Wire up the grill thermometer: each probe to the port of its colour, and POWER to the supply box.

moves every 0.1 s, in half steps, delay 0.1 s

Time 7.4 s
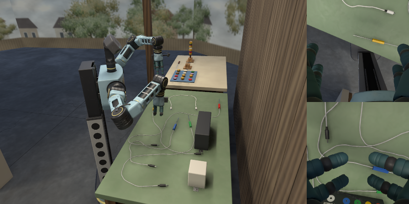C528 R495673537488599501502499600020t519484608i519519608m481519608r481481608e449647487 L501640655500600500516500401112t519566631i519434631m481434631r481566631e452599712

R479572427497510505500t500498502i500499502m500499502r500501502e429550498
R479568427497510505500t500499501e430546502
R480566431497508505500e435542505
R484560438
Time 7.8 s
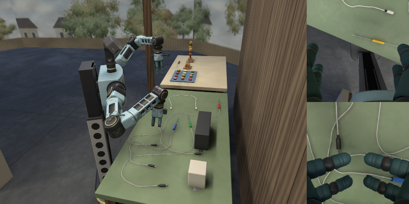C528 R492683527485599502507499600016t519484609i519516608m481516608r481484608e440654487 L500640655500600500516500401112t519566631i519434631m481434631r481566631e452599712

R487548450497504503500
R490536463
R492522477498502501500
hold
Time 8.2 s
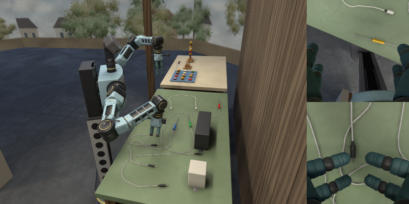C528 R490692518483599502510500600017t519483609i519517609m481517609r481483609e432659488 L500640655500600500516500401112t519566631i519434631m481434631r481566631e452599712

hold
hold
hold
R486514502t500501500i500498499m500498499r500502499
R472530503t500503498i500495497m500495497r500505497
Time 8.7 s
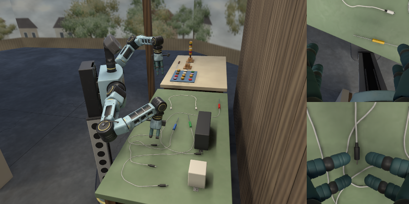C528 R490693517483599502510500600017t519483609i519517609m481517609r481483609e430660489 L500640655500600500516500401112t519566631i519434631m481434631r481566631e452599712

R454554506t500501500i500498499m500498499r500502499
R446570506501498502500t500502499i500497498m500497498r500503498
R456574505t500500501i500501501m500501501r500499501
R472568503
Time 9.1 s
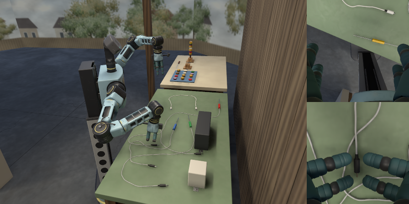C528 R484701517483599502510500600013t519485608i519514608m481514608r481486608e423664491 L500640655500600500516500401112t519566631i519434631m481434631r481566631e452599712

R488552501i500501502m500501502r500499502
R494538502i500501501m500501501r500499501
R498522501
R498512501
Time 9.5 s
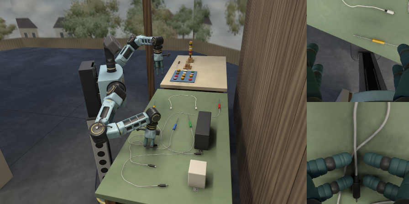C528 R480710518482598502509500600013t519485609i519515609m481515609r481485609e418666493 L500640655500600500516500401112t519566631i519434631m481434631r481566631e452599712

Rt500505500i500495500m500496501r500504501
Rm500497502r500503502
Rt500505500m500497502r500503502
Rt500505500i500495500m500497502r500503502
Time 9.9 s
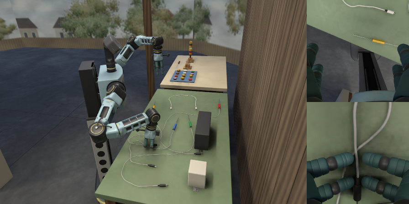C528 R480711518483599501509500600007t519489609i519512609m481512607r481488607e418666493 L500640655500600500516500401112t519566631i519434631m481434631r481566631e452599712

Rt500505500i500495500
Rt500505500i500495500m500502502r500498502
Rt500501500i500499500m500501502r500499502
Rt500502499i500497498m500498501r500502501
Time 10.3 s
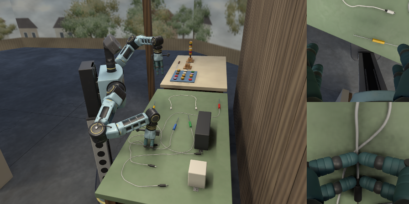C528 R480711518483599501509500600000t519494609i519507609m481510607r481490607e418666493 L500640655500600500516500401112t519566631i519434631m481434631r481566631e452599712

Rt500503497i500495496m500495499r500505499
Rt500504497i500494495
Rr500505499
hold
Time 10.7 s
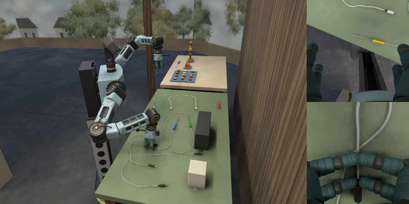C528 R480711518483599501509500600000t519495608i519506608m481509606r481491606e418666493 L500640655500600500516500401112t519566631i519434631m481434631r481566631e452599712

hold
R500496500500500500500
R500486500
R501468502499500498500m500495498e505494497
R503452503499500496500i500494496r500505497
R506448507498500494500
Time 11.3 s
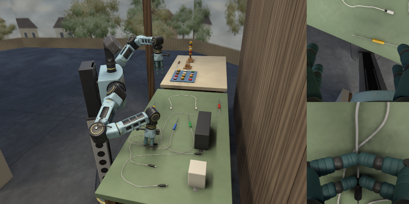C528 R481708518484599501509500600000t519495608i519506608m481509608r481491608e418666493 L501640655500600500516500401112t519566631i519434631m481434631r481566631e452599712

R508452506498500494500
R506468507
hold
hold
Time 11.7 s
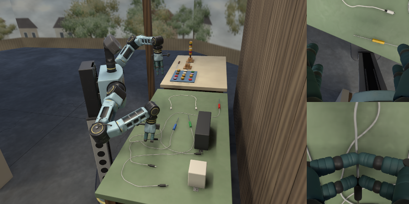C528 R482701519487599501509501600000t519495608i519506608m481509608r481491608e420666492 L500640655500600500516500401112t519566631i519434631m481434631r481566631e452599712

hold
hold
R514500513500502500500
R532498529
R559494551500504500500
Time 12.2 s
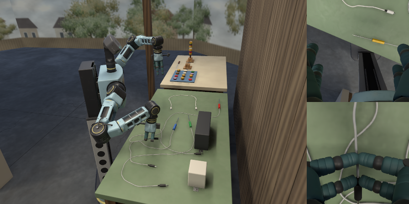C528 R483700520487599501509501600000t519495608i519506608m481509608r481491608e421665492 L500640655500600500516500401112t519566631i519434631m481434631r481566631e452599712

R578492566500506500500
R591490577501508498500
R597490584501510498500
R599490585501512498500
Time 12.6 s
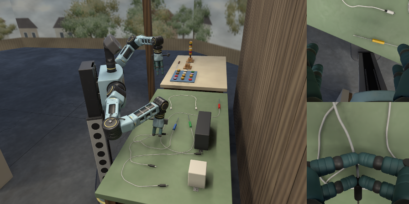C528 R496699530487599501512501599000t519495608i519506608m481509608r481491608e438656487 L501640655500600500516500401112t519566631i519434631m481434631r481566631e452599712

R599488585501512498500e640356535
R600488587501512498500e631372556
R600490589503512497500e624390577
R606496586503510497500e616400593
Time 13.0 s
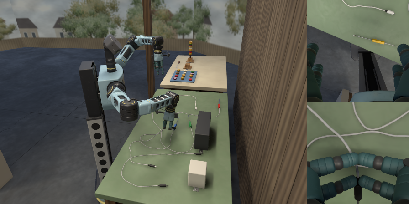C528 R512697544486599501519502598000t519495608i519506608m481509608r481491608e461632491 L501640655500600500516500401112t519566631i519434631m481434631r481566631e452599712

R609504575503510497500e604416603
R605516553e588442599
R596526528501506498500e570472583
R577528509
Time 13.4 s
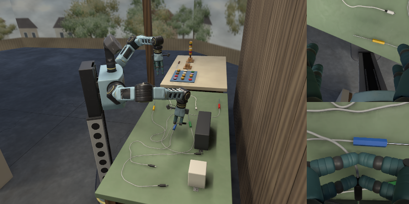C528 R530699555486599502524501597000t519495608i519506608m481509608r481491608e480618508 L501640655500600500516500401112t519566631i519434631m481434631r481566631e452599712

R555526498
R532518496
R514510498501500496500
hold
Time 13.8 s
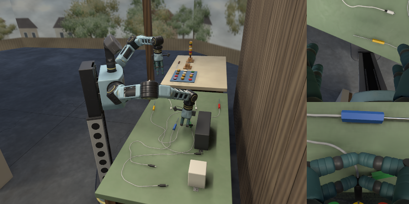C528 R539702555487599502525501597000t519495608i519506608m481509608r481491608e487618516 L501640655500600500516500401112t519566631i519434631m481434631r481566631e452599712

hold
hold
R504498499500504500500
R510498499501506502500
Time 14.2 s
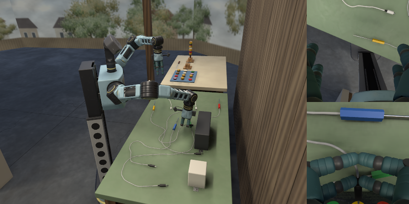C528 R539703555488599503525500597000t519495608i519506608m481509608r481491608e487618516 L501640655500600500516500401112t519566631i519434631m481434631r481566631e452599712

R512498499501506502500
R512500499
R510500497500502500500
R509500496
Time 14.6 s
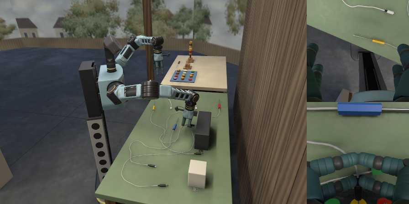C528 R542702555487599503528500596000t519495608i519506608m481509608r481491608e488618517 L501640655500600500516500401112t519566631i519434631m481434631r481566631e452599712

R509500496
R510500497
R508500498
hold
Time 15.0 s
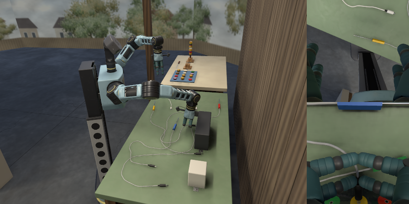C528 R543702554487599503528501596000t519495608i519506608m481509608r481491608e489619518 L500640655500600500516500401112t519566631i519434631m481434631r481566631e452599712

hold
R502500499
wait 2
R506500498t500501500i500498500m500499500r500501500
R512500497
R515500494t500502498i500496497m500497498r500503498
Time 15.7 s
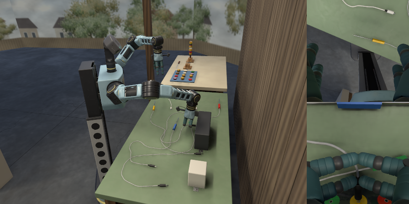C528 R543702554487599503528501596000t519495609i519506608m481509608r481491608e489619518 L500640655500600500516500401112t519566631i519434631m481434631r481566631e452599712

R515500496t500504497i500494495m500494496r500506496
R517500495
R519500495t500501500i500499499m500498499r500502499
R519500493t500500499
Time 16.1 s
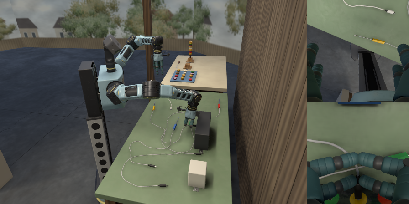C528 R545702554487599503528501596000t519495609i519506608m481509609r481491609e490619519 L500640655500600500516500401112t519566631i519434631m481434631r481566631e452599712

hold
Rt500500499r500502498
hold
hold
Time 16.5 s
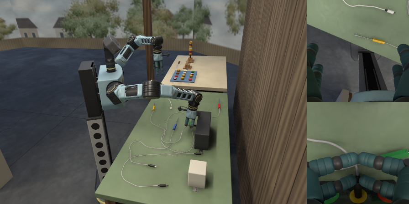C528 R546702554487599503528501596000t519494609i519507609m481509609r481490609e490620520 L500640655500600500516500401112t519566631i519434631m481434631r481566631e452599712

R503504497
R499504498
R496504499
R496502499
Rm500498499
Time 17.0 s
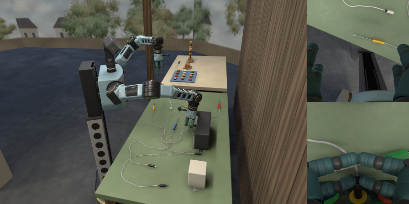C528 R546702554488599503528500596000t519494609i519507609m481509609r481490609e490619519 L500640655500600500516500401112t519566631i519434631m481434631r481566631e452599712

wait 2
R498502501i500500499m500499499r500502499
Rt500495500i500504500m500503500r500498500
Rt500490500i500509500m500506500r500494500
Rt500489501i500510501m500507501r500493501
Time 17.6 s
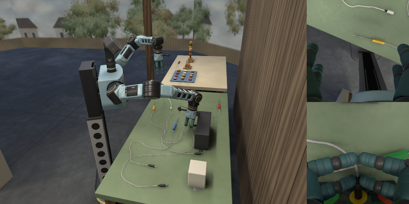C528 R546702554487599503528500596004t519490609i519510609m481511609r481488609e490619519 L501640655500600500516500401112t519566631i519434631m481434631r481566631e452599712

Rm500506501
Rt500497500i500503500r500497500
Ri500501500
hold
hold
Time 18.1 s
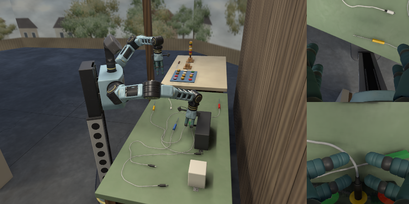C528 R546702554487599503528500596018t519483609i519517609m481517609r481483609e490619519 L501640655500600500516500401112t519566631i519434631m481434631r481566631e452599712

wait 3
R496490499
R492476500
R484458486
R473446462e462484458
R466448428500498500500e449492439
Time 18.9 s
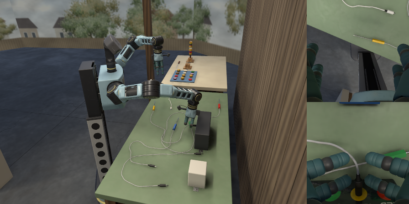C528 R545699553487599503528500596018t519483609i519517609m481517609r481483609e488618518 L501640655500600500516500401112t519566631i519434631m481434631r481566631e452599712

R464466396501496502500e442506430
R465484375501494504500e440518431
R466496364501494504500
R465502360499492504500
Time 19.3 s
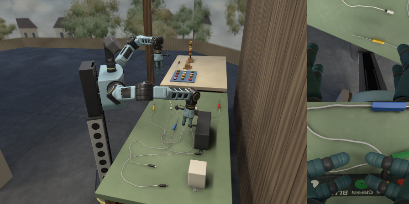C528 R540692539487599504527500596018t519482609i519517609m481517609r481483609e479617507 L500640655500600500516500401112t519566631i519434631m481434631r481566631e452599712

R464504358499490504500
R463508361499490504500
R462512363499492504500
R464514379499494504500
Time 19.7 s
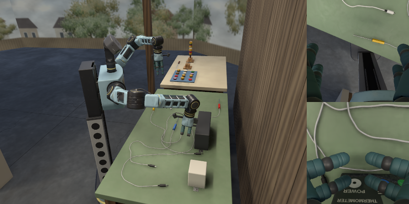C528 R534693513485599504521499598018t519482609i519517609m481517609r481483609e467624496 L501640655500600500516500401112t519566631i519434631m481434631r481566631e452599712

R468512401e466536474
R476508432497496503500
R485504460
hold
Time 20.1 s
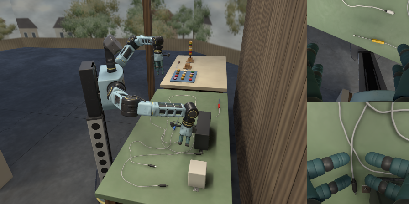C528 R529694499484599504519499598018t519482609i519517609m481517609r481483609e463628493 L501640655500600500516500401112t519566631i519434631m481434631r481566631e452599712

hold
hold
R496500501
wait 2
R502516501i500499499m500499499
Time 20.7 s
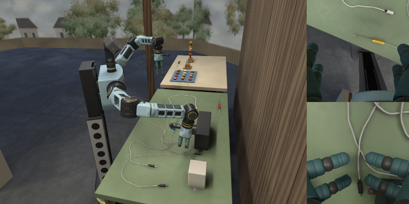C528 R529695496483599503518500598018t519482609i519517609m481517609r481483609e462629492 L501640655500600500516500401112t519566631i519434631m481434631r481566631e452599712

R508534500500502500500t500502499i500497498m500496498r500503498
R512556499t500500501i500499500m500499500r500501500
R512570499t500502499i500497498m500497498r500503498
R508568500t500501501i500501501m500501501r500500501
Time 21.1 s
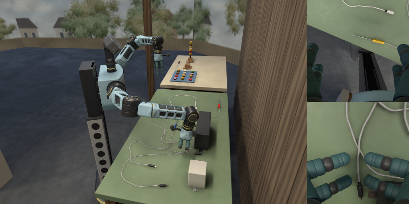C528 R530699496483598503519501598016t519483608i519515608m481515608r481484608e465629494 L501640655500600500516500401112t519566631i519434631m481434631r481566631e452599712

R504558501t500501500
R501542502
R498530501
R498518501
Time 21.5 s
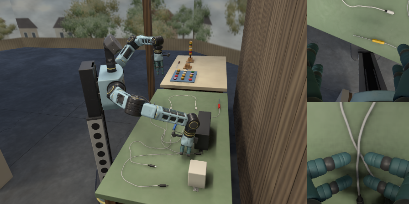C528 R531710496482598503519501598015t519484609i519516609m481516609r481484609e469629496 L501640655500600500516500401112t519566631i519434631m481434631r481566631e452599712

hold
Rt500505500i500495500m500496501r500504501
hold
Rt500505500i500495500
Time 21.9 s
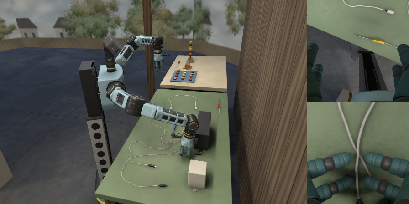C528 R531711497484599503519501598014t519485609i519515609m481515608r481485608e469629496 L500640655500600500516500401112t519566631i519434631m481434631r481566631e452599712

Rt500505500i500495500m500497502r500503502
Rt500505500i500495500m500497502r500503502
Rt500505500i500495500m500497502r500503502
Rt500505500i500495500m500497502r500503502
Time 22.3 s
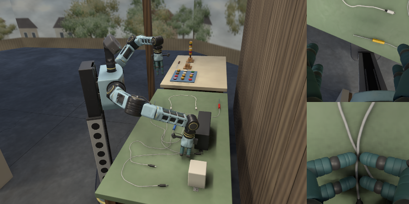C528 R531711496484599503519501598000t519493609i519508609m481509607r481491607e469630496 L500640655500600500516500401112t519566631i519434631m481434631r481566631e452599712

Rt500505500i500495500m500497502r500503502
Rt500505500i500495500m500497502r500503502
Rt500505499i500494499m500497502r500503502
R496508499i500493498m500496501r500504501
